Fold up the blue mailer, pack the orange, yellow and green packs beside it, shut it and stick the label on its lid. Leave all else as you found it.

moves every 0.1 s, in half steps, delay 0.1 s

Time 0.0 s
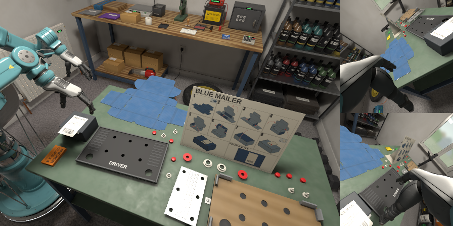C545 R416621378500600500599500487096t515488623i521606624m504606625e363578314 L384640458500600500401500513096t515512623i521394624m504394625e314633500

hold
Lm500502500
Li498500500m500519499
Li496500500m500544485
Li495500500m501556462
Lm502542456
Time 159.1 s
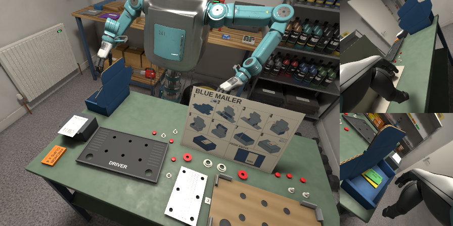C545 R415636477488599501467497406076t515501625i521592626m504592625e407629556 L574647432485598491584518552062t515492624i521415626m503415626e637561494

B492470531
B491466536
B491462541
B490457545
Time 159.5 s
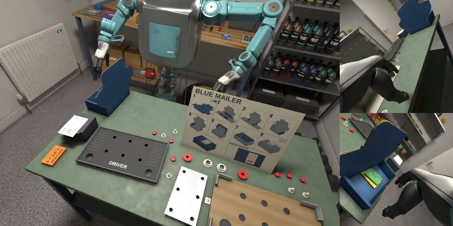C545 R412636476488599500477497403076t515501625i521592626m504592625e394629553 L574647447486598489578518560062t515492624i521415626m503415626e630561517

B489453549
R497500501500500500500 B488450553
B488447556
B487443560
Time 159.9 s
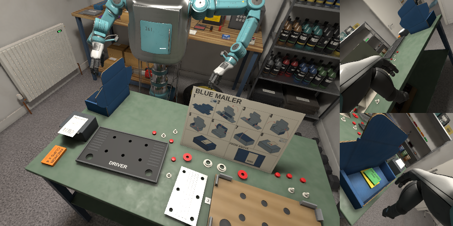C545 R406636473488599498493497400076t515501625i521592626m504592625e376629546 L571647470488598487567518572062t515492624i521415626m503415626e615561549

B487440563
B486438565
B486435568
B486433570
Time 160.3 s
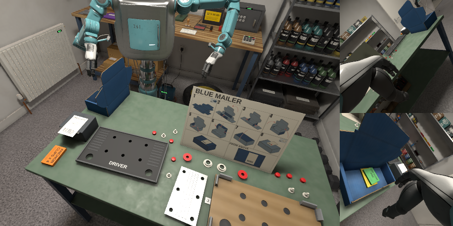C545 R400636468488599496512497401076t515501625i521592626m504592625e356629534 L562647498491598485552518583062t515492624i521415626m503415626e589561584

B485432572
B485431573
B485430574
B485429574
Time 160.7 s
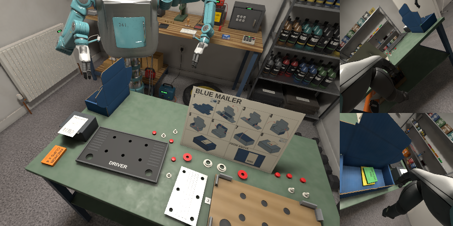C545 R395636462490599493534497406076t515501625i521592626m504592625e337629515 L546647527494598483532518593062t515492624i521415626m503415626e552561617

B485429574
B485429575
B485429574
B485430573
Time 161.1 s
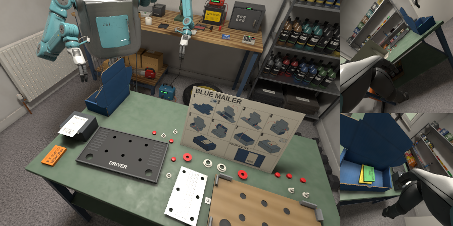C545 R391636454492599491555497417076t515501625i521592626m504592625e322629493 L523647552498598482510518598062t515492624i521415626m503415626e508561641

B486431572
B486433571
B486435568
B486438566
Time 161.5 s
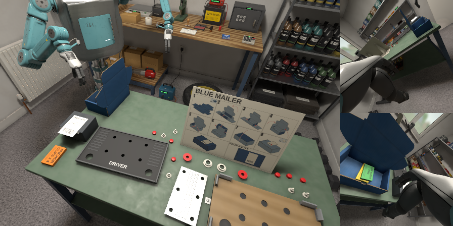C545 R389636445494599489572497431076t515501625i521592626m504592625e313629468 L496647570502598482488518598062t515492624i521415626m503415626e462561654

B487440563
B487443561
B487446557
B488449554
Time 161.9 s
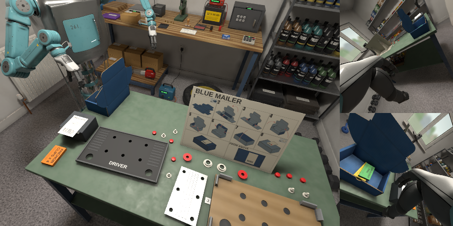C545 R389636437496599488584497446076t515501625i521592626m504592625e310629446 L469647581506598483469518593062t515492624i521415626m503415626e421561657

B489452550
B490456546
B491461541
B491465537
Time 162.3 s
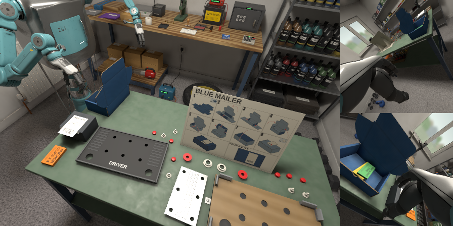C545 R389636431498599488591497460076t515501625i521592626m504592625e310629429 L447647585508598484455518588062t515492624i521415626m503415626e390561654

B492470533
B493474528
B494479522
B496483517
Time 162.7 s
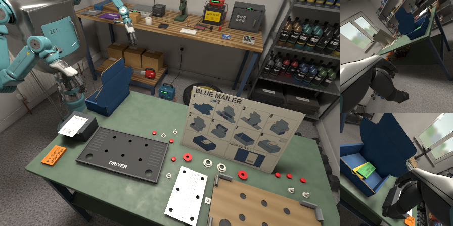C545 R390636428499599488595497469076t515501625i521592626m504592625e312629419 L433647587510598485447518583062t515492624i521415626m503415626e371561649

B497488513
B498493508
B499497502
B501493500
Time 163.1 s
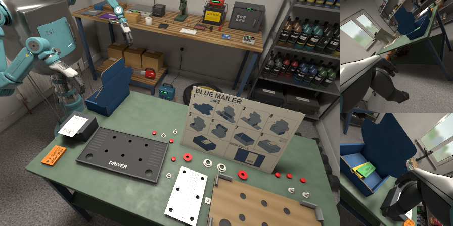C545 R391636426500599488596497472076t515501625i521592626m504592625e312629415 L428647587510598485444518581062t515492624i521415626m503415626e366561648

B503482501
B504469502
B505458502
B507450502
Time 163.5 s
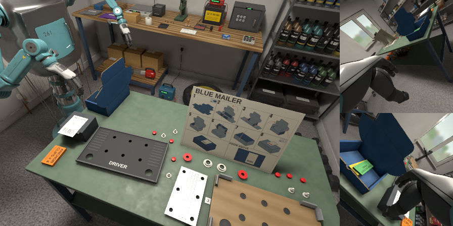C545 R389636418500599488596497472076t515501625i521592626m504592625e310629403 L426647578510598485444518581062t515492624i521415626m503415626e362561636

B508444503
B508439503
B508437503
B509437503
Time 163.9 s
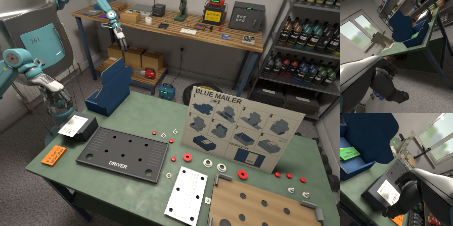C545 R384636393500599488596497473076t515501625i521592626m504592625e305629377 L420647553510598485443518580062t515492624i521415626m503415626e356561610

B509440503
B508444503
B506451503
B505459502
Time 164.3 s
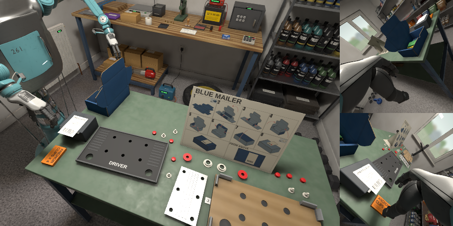C545 R380636367500599488596497474076t515501625i521592626m504592625e301629352 L414647528510598486443518580062t515492624i521415626m503415626e349561586

B504469502
B503480501
B502491500
hold
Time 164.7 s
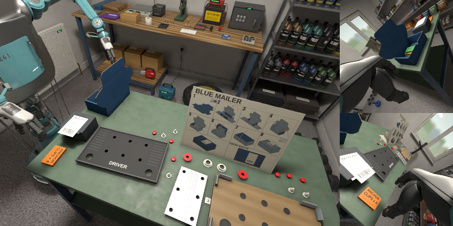C545 R378636355500599488597497474076t515501625i521592626m504592625e299629342 L411647516510598486442517580062t515492624i521415626m503415626e347561576

hold
hold
hold
hold
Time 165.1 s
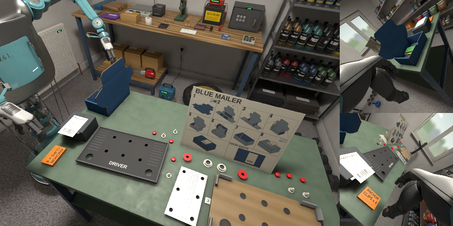C545 R378636356500599488597497474076t515501625i521592626m504592625e300629343 L412647517510598486442518580062t515492624i521415626m503415626e347561576

hold
R509546504
R516592508
R519612511
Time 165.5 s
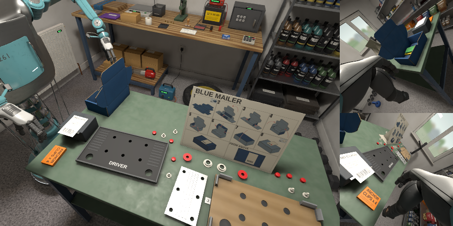C545 R379643356500599488597497474076t515501625i521592626m504592625e296631345 L412647517510598486442518580062t515492624i521415626m503415626e347561576

R519610511
R513604506
R505592503
R501572503
